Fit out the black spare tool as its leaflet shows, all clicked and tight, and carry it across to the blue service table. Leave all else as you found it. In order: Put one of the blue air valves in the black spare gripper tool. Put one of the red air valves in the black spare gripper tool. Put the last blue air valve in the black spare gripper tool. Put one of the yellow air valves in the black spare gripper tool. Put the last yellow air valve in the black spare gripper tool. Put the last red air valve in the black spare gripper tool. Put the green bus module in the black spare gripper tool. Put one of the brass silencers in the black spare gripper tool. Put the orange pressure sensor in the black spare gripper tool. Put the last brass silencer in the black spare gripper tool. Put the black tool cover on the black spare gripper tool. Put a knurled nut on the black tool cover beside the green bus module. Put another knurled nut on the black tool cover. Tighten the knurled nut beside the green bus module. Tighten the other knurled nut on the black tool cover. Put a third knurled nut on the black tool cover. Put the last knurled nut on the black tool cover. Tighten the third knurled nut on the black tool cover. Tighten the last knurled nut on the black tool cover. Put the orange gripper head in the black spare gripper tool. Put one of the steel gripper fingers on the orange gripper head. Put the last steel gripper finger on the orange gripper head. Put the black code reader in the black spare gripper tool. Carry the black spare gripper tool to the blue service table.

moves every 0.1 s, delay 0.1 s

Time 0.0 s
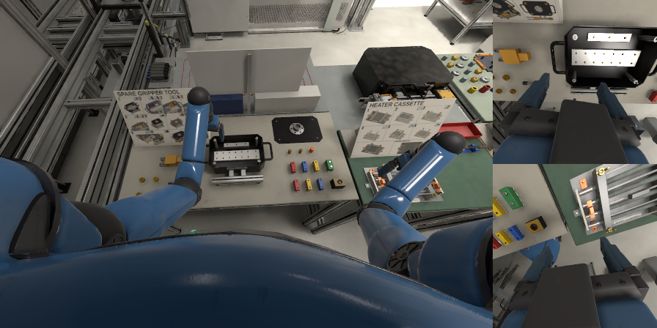C563 R652674325500600500599500489094e594634273 L463672371500600500599500489094e454638295 E506563

hold
B502501502
B507502508
B515503515
B521505521
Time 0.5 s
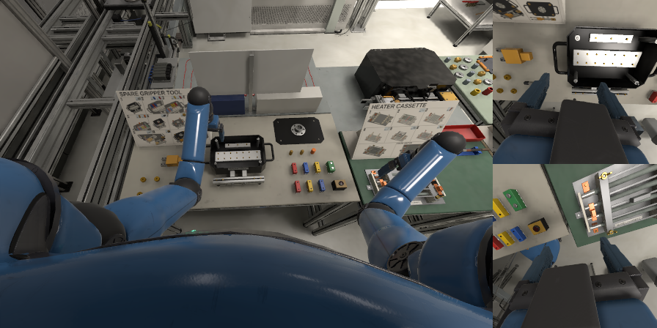C563 R652674326500600500599500489094e594634273 L463672372500600500599500489094e454638296 E506563

B525507526
B528508529
B528508529
B526507527
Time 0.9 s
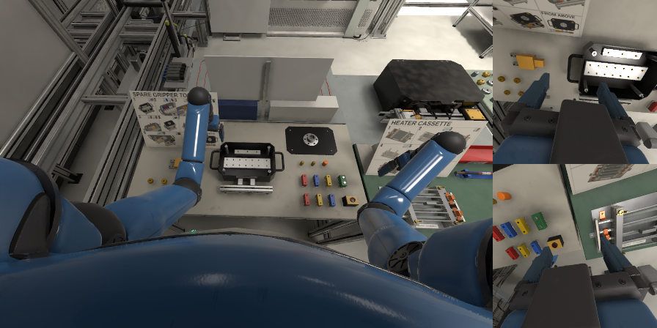C564 R652675325500600500599500489094e594634272 L463673371500600500599500489094e454638294 E506563

B522506523
B516504518
B509502511
hold
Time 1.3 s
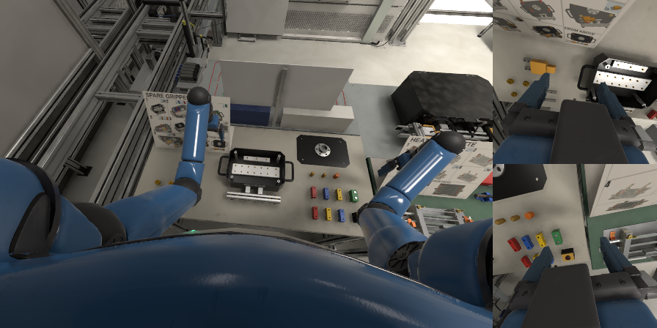C564 R652674325500600500599500489094e595634272 L463673371500600500599500489094e455638294 E506563

hold
hold
L500499499
hold
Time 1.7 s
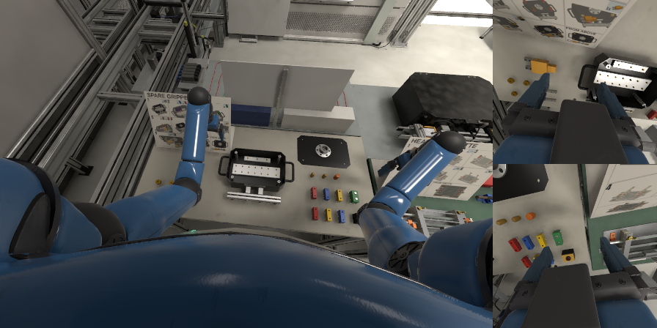C563 R652674326500600500599500489094e594634274 L463672371500600500599500489094e454638296 E506563

hold
hold
hold
hold
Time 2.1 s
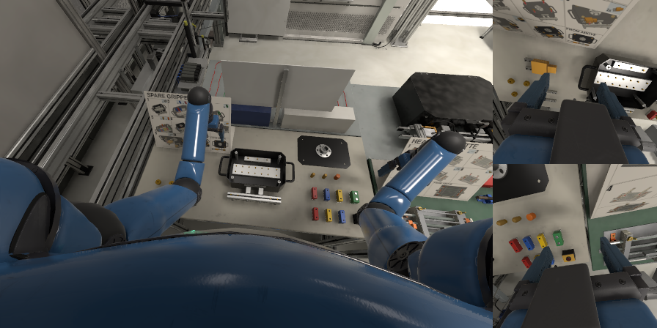C564 R652674325500600500599500489094e594634273 L463672371500600500599500489094e454638295 E506563

hold
E492493
E479483
E472478
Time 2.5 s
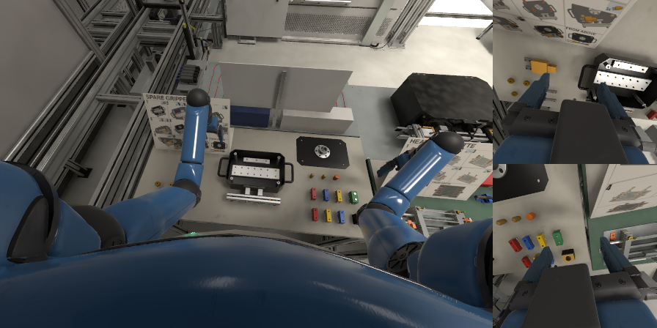C563 R651675328500600500600500490094e593634275 L461672370500600500600500490094e453639295 E505562

E478483
hold
hold
hold
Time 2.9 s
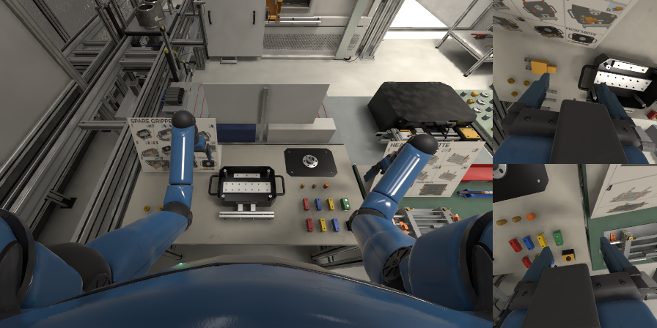C559 R641676339500600500600500499094e589636281 L448674365500600500600500499094e448640289 E500558

hold
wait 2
R489499497500490500500 L494504492501499500460
R477498494500480500500 L486509484502499500460
R465498491501471499500 L478514474501498500460
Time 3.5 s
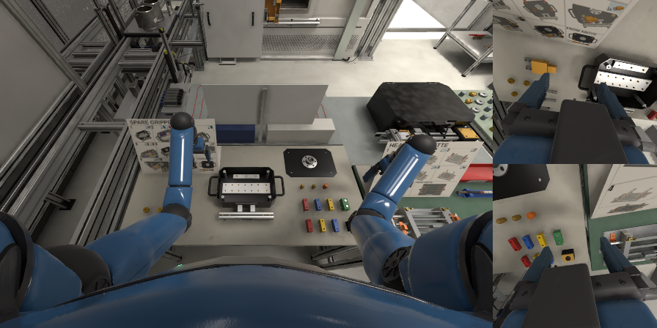C559 R638676339500600500600500510094e586638279 L446675362500600501600500500094e446642284 E500558

R457498489502463498484 L473516467499497500500
R450500488503456496500 L470516463498497500461
R446502488504452495500 L469514462499497500500
R444508487501451497500 L469515462500496500500
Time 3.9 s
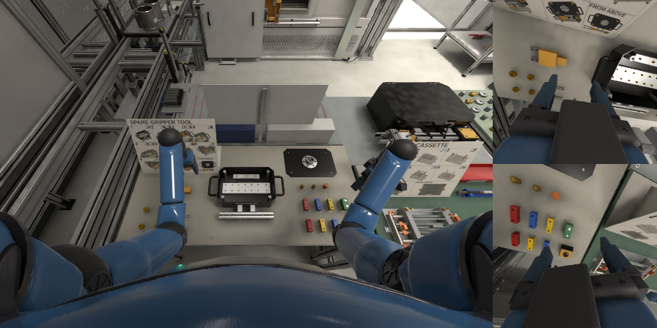C559 R622675335503600504582495556094e576644272 L436681350500600500600500504058e444646274 E500558

R446517486497453499500 L470516462500496500500
R454531487495459502500 L470517462499497501500
R463542490494467503500 L470517463499497501500
R475546493496478502500 L470517464500496500500
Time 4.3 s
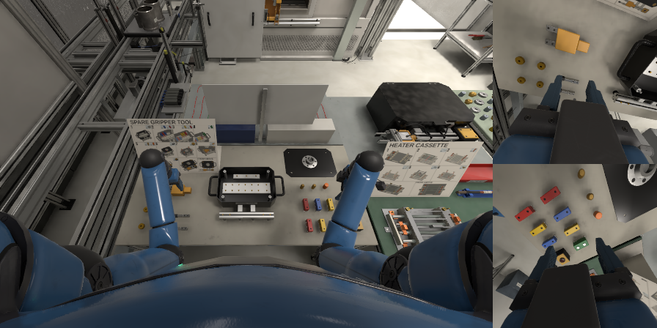C559 R599683330502600504526496596078e563649260 L423688334500600500600500509048e444650259 E500558

R485544496498487501500 L470517463500496500500
R492537498500493501500 L471517464500497501500
R496530499500497500500 L473515467500497501500
R498524499500499500500 L479511474
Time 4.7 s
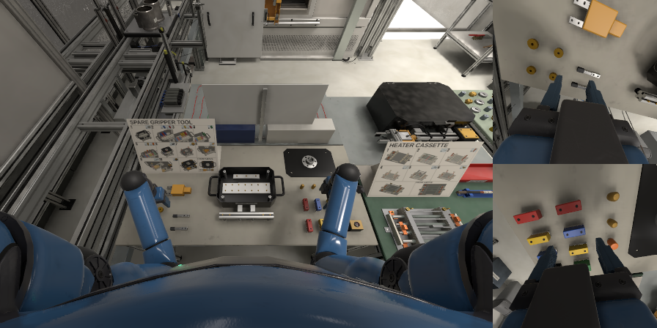C559 R590702328500600500502500600078e560650254 L409696317501600500599499514048e446651248 E500558

R499519500501499500500 L486508483499499501500
R500510500 L493504492499499501500
R500503500500500500500 L498501498
hold
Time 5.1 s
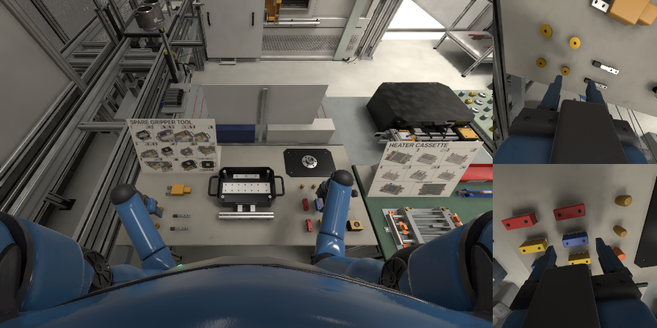C559 R590710327500600500500500600078e559650253 L402700309500600500599500517048e448651244 E500558

hold
R500510500
R500520500
R500523500
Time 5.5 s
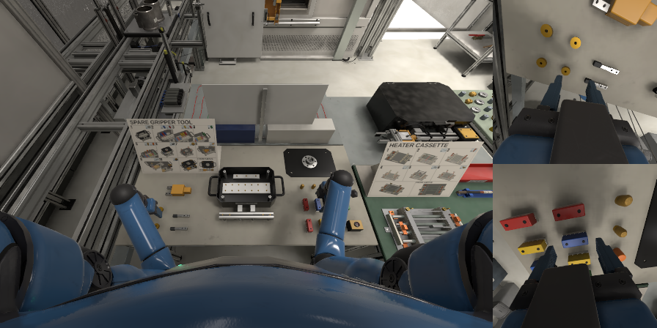C559 R590712327500600500500500600078e559650254 L402700309500600500599500517048e448651244 E500558

R500520501
R500512501
R500504500
hold
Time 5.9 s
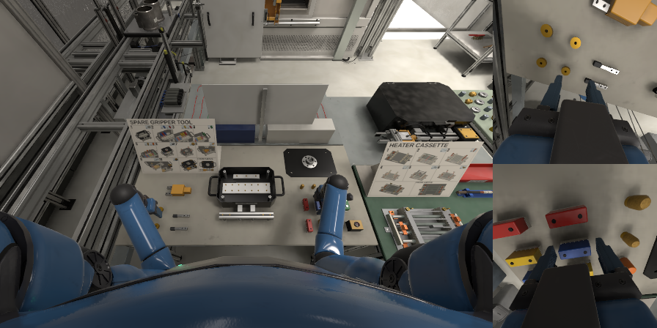C559 R590721328500600500500500600078e560650254 L402700309500600500599500517048e448651244 E500558

R500499499500500500464
hold
hold
hold
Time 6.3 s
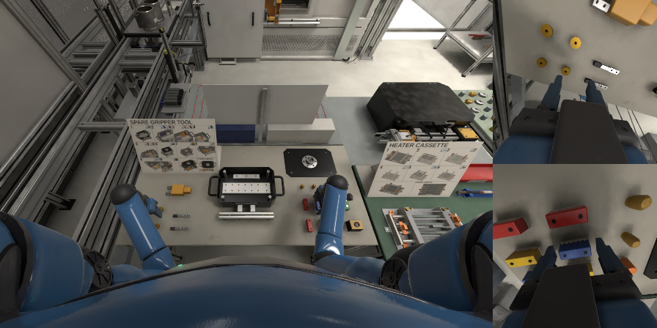C559 R590721328500600500500500600078e560650255 L402700309500600500599500517048e448651244 E500558

hold
hold
hold
hold
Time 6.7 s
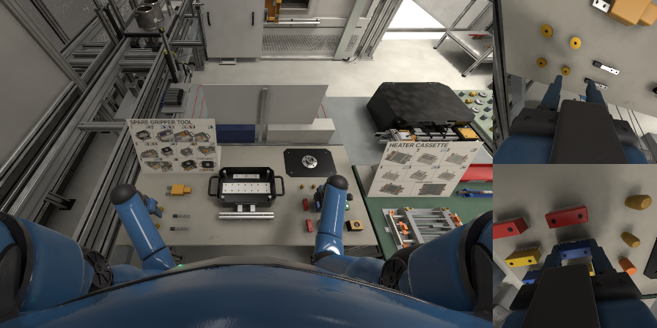C559 R590721328500600500500500600055e560650254 L402700309500600500599500517048e448651244 E500558

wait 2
R498488500
R496475501
R489465502
R481459503
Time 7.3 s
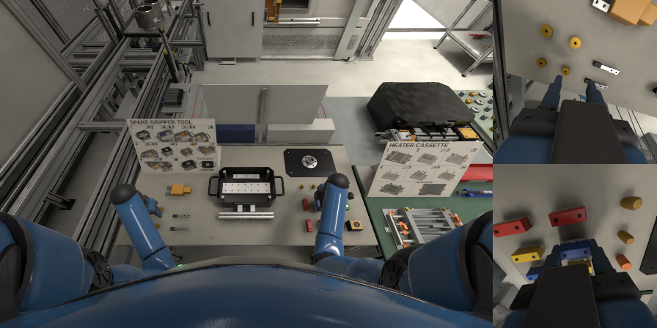C559 R589715328500600500501500600055e559650254 L402700309500600500599500517048e448651244 E500558

R468459505
R456464508
R448473510
R443482511
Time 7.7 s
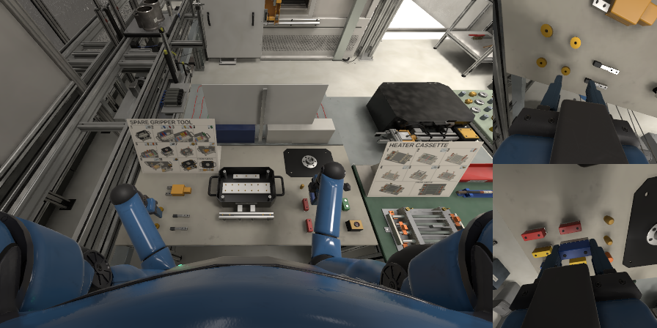C559 R573697331501600500500500600055e557651254 L402700309500600500599500517048e448651244 E500558

R441489511
R440493511
R439497511
R439499512
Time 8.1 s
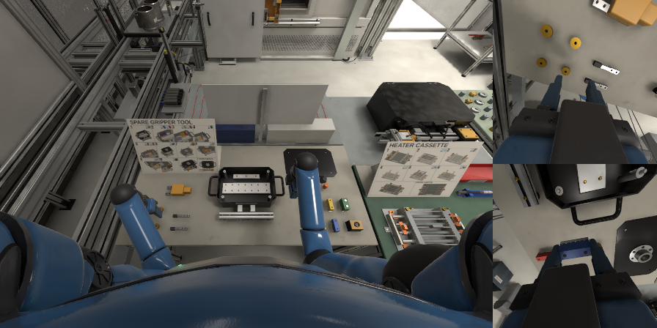C559 R550692335501600500500500600055e555650257 L402700309500600500599500517048e448651244 E500558

R439500512
R439500512
R439501511
R439502511
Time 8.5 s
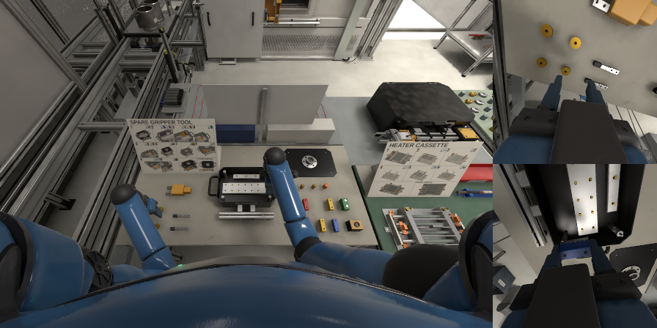C559 R524692340501600500500500600055e548648266 L402700309500600500599500517048e448651244 E500558

R439503512
R439505511
R443509510
R448514510
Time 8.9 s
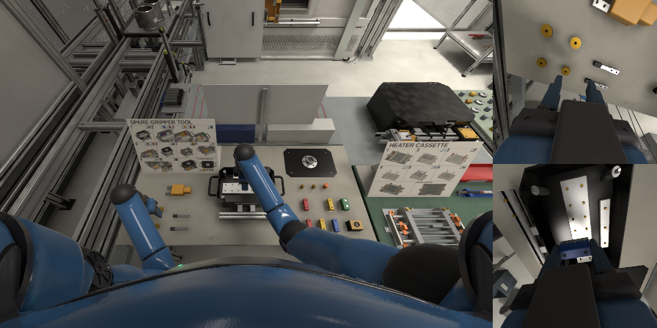C559 R497694346501600499500500600055e537643277 L402700309500600500599500517048e448651244 E500558

R458518508
R469520506
R481521504
R490519502
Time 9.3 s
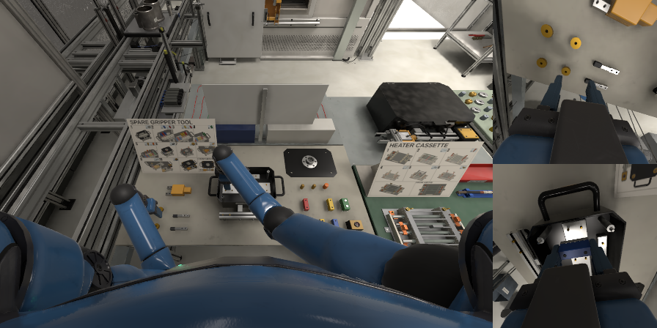C559 R479701349501600499500501600055e526636285 L402700309500600500599500517048e448651244 E500558

R497511500
hold
R500500500
R500500500
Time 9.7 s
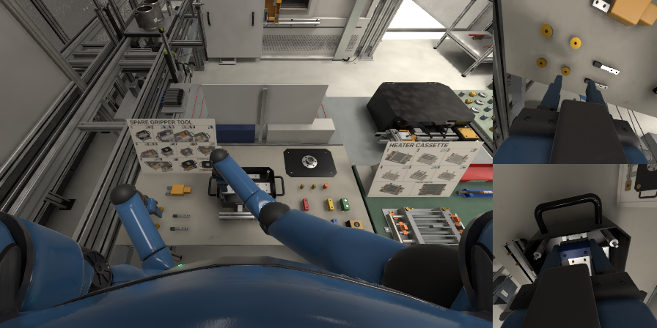C559 R476707350500600500500500600055e523634287 L402700309500600500599500517048e448651244 E500558

R500500500
R500504500
R500509499
R500509499
R500507500
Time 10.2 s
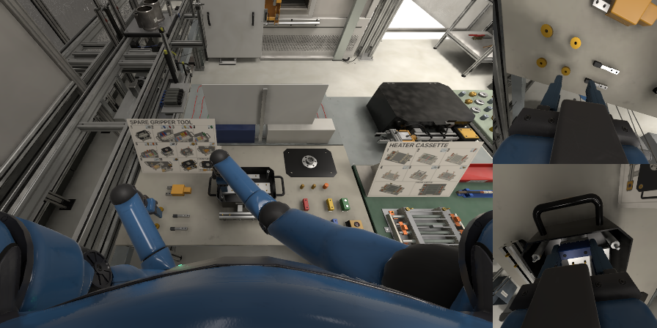C559 R476709350500600500500500600055e523633287 L402700309500600500599500517048e448651244 E500558

R500506500
R500506500
R500507500
R500510500
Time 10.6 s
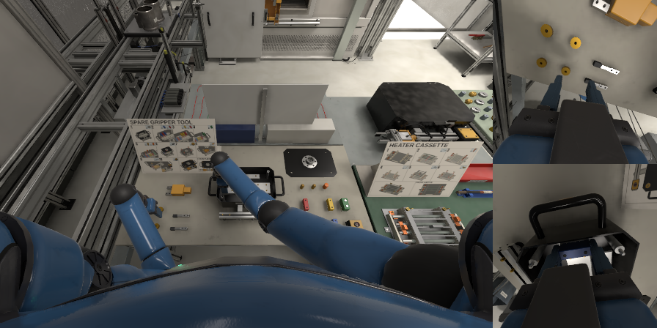C559 R476712350500600500500500600055e522633288 L402700309500600500599500517048e448651244 E500558

R500513500
R500516500
R500516500
hold
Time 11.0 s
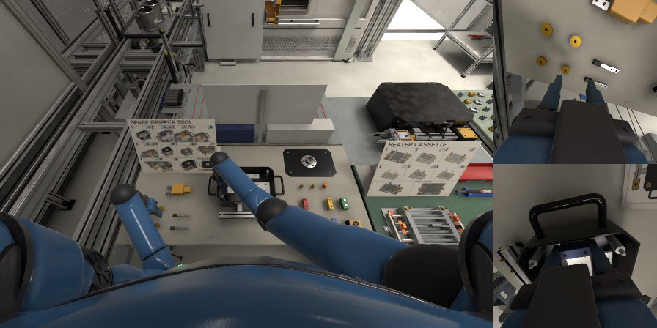C558 R475712351500600500500500600055e521632291 L402699310500600500599500517048e447651246 E500558

hold
R500511500500500500513 L498501503
R500506500
R500505500
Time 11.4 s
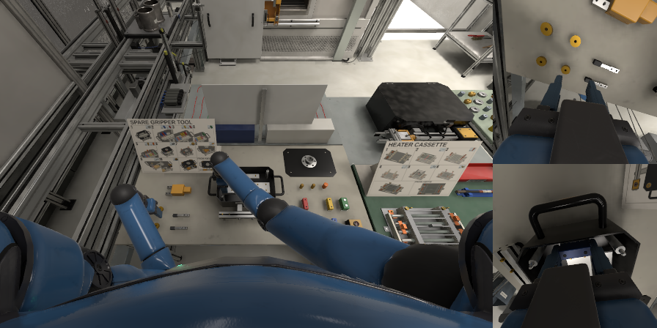C558 R476712351500600500500500600055e521632290 L402699310500600500599500517048e447651246 E500558

hold
hold
hold
hold
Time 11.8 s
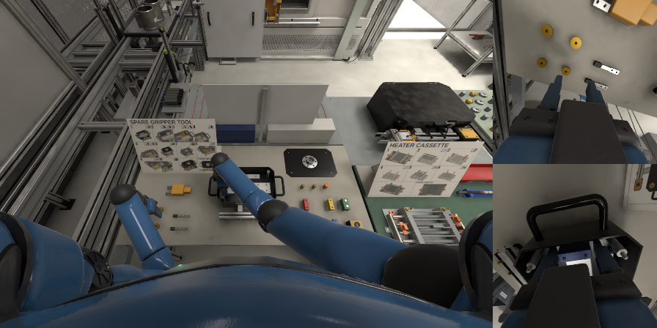C559 R476713349500600500500500600068e522632288 L402700309500600500599500517048e448651244 E500558

hold
hold
hold
hold
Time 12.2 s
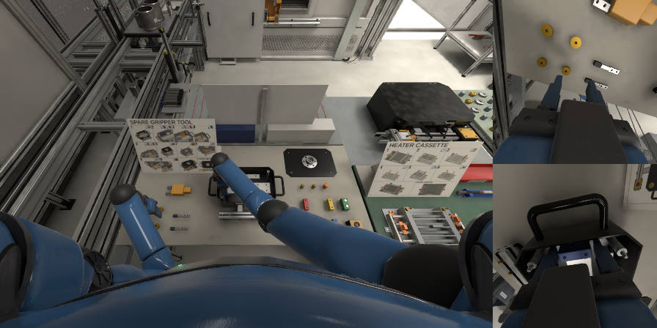C559 R476713350500600500500500600068e522632288 L402699309500600500599500517048e448651244 E500558

R501489500
R505478499500500500510
R514472497
R525470494
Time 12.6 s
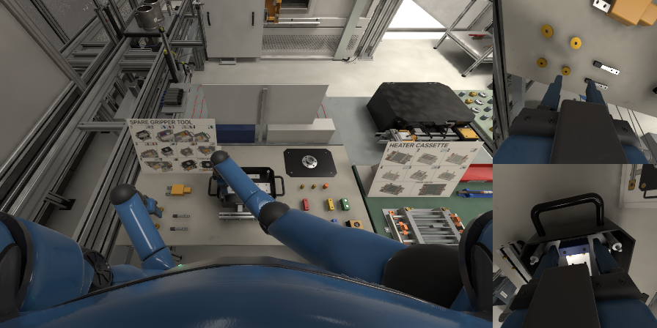C559 R477708349500600500500500600068e524634286 L402700309500600500599500517048e448651244 E500558

R539476491
R550485489
R556494488
R557499487
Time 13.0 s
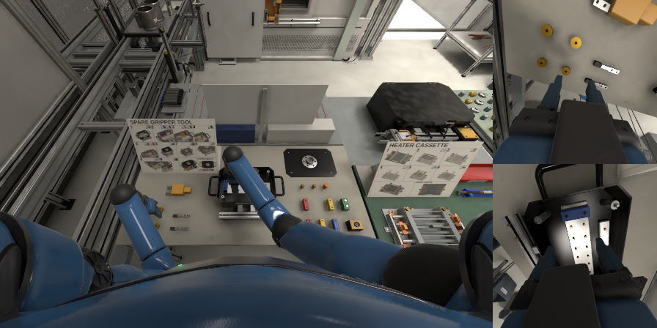C559 R496697346500600500500500600078e538644275 L402700309500600500599500517048e448651244 E500558

R558501487
R558500487
R557500487
R558501488 L500500500
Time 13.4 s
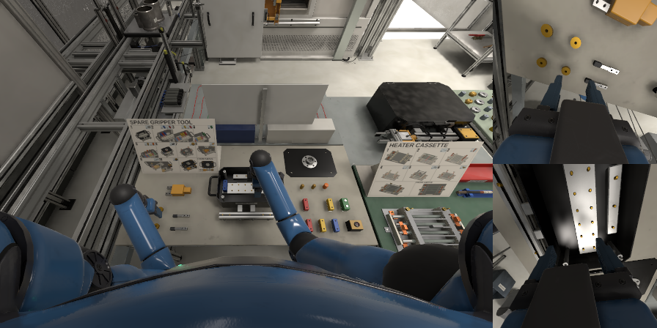C559 R517697340499600500500500600078e547648266 L402700309500600500599500517048e448651244 E500558

R558502487
R558503487
R558504488
R557506488
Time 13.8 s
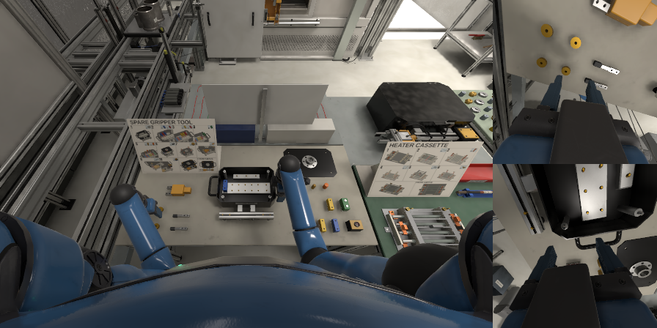C559 R542698335499600500500500600078e554650256 L402700309500600500599500517048e448651244 E500558

R553509488500499499500
R548512489
R539516491
R530518494
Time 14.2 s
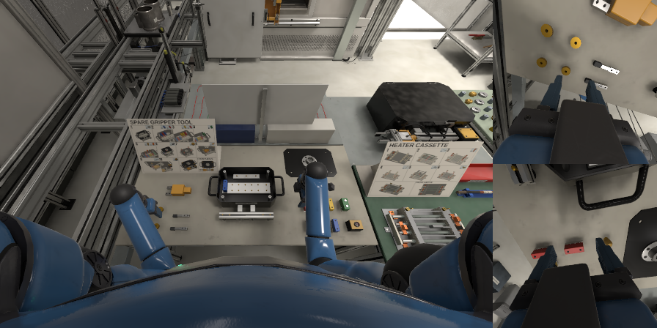C559 R568702329499600500500500600078e556651250 L402700309500600500599500517048e448651244 E500558

R519519496
R510518497
R504511498
hold
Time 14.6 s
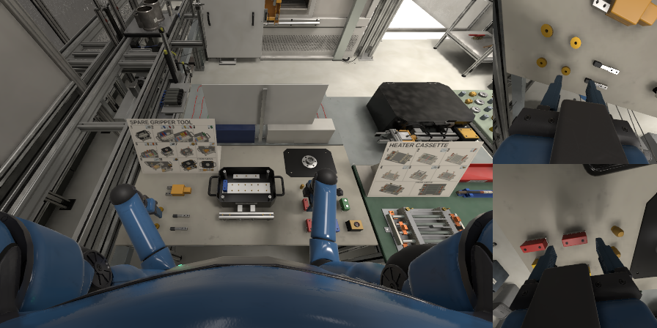C559 R574710328500600500499500600078e557651250 L402700309500600500599500517048e448651244 E500558

R500500500
hold
R500501500
R500510500
R500520500
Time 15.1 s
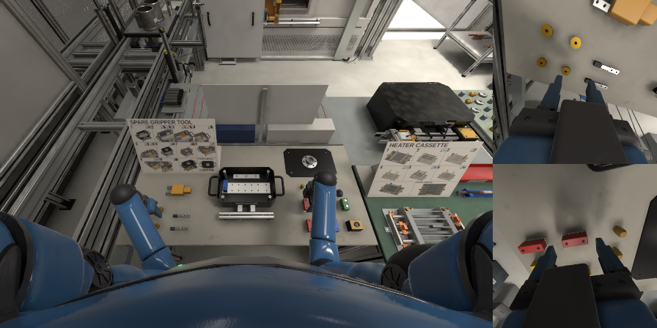C559 R575711328500600500500500600078e557651250 L402700309500600500599500517048e448651244 E500558

R500523500
R500521500500501500500
R500512500
hold
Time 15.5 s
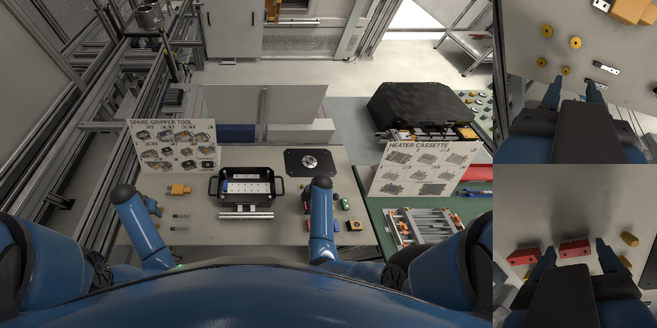C559 R575721328500600500500500600078e557651251 L402700309500600500599500517048e448651244 E500558

R500500500
R499500499501500500464
hold
hold
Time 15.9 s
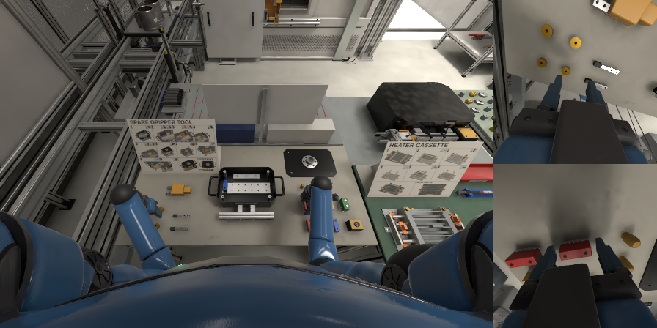C559 R575721327500600500500500600078e557651250 L402700309500600500599500517048e448651244 E500558

hold
hold
hold
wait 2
R499489501
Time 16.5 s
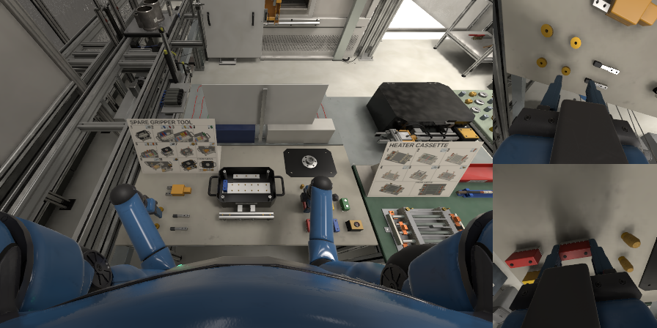C559 R575721328500600501500499600055e557651250 L402700309500600500599500517048e448651244 E500558

R497477501
R492467501
R485462503
R473462507
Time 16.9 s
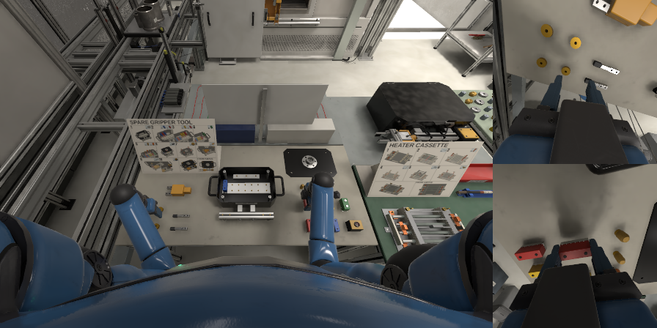C559 R572710328500600501500499600055e556651249 L402700309500600500599500517048e448651244 E500558

R461465510
R453472511
R448479512
R445486513
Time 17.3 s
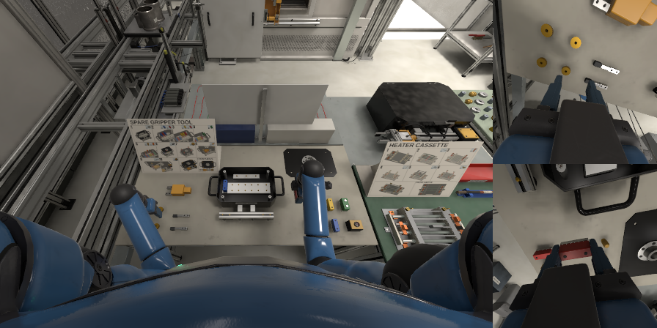C559 R554696332501600501500499600055e555650254 L402700309500600500599500517048e448651244 E500558

R444492514
R444496514
R444498513
R443500513
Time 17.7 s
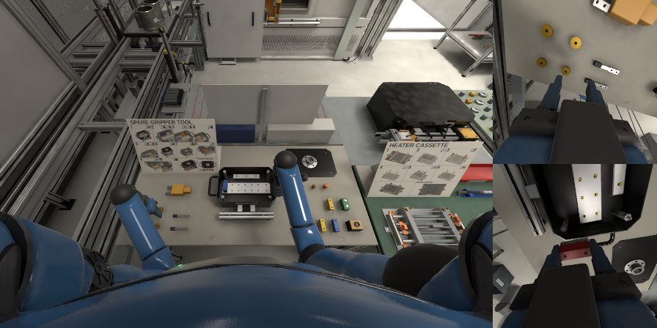C559 R533693338501600500500500600055e551649261 L402700309500600500599500517048e448651244 E500558

R443502514
R443504514
R445507513
R449510512
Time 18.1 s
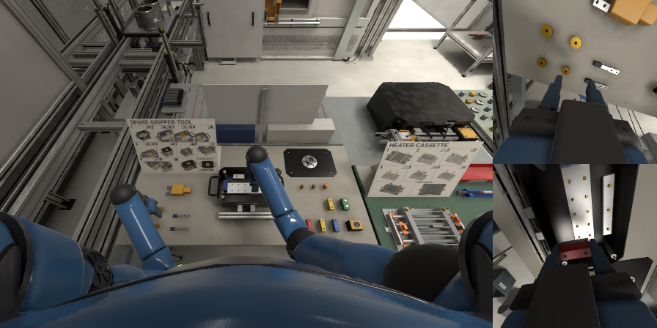C559 R509694344501600500500500600055e542646272 L402700309500600500599500517048e448651244 E500558

R454514511
R463517509
R474519506
R484520504
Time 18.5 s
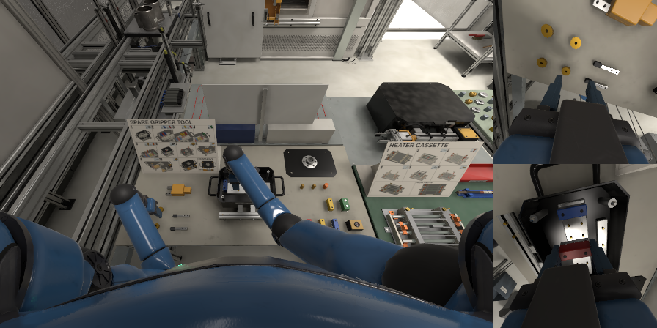C559 R488701349501600500500500600055e530639282 L402700309500600500599500517048e448651244 E500558

R492518502
R497510500
R499503500
hold
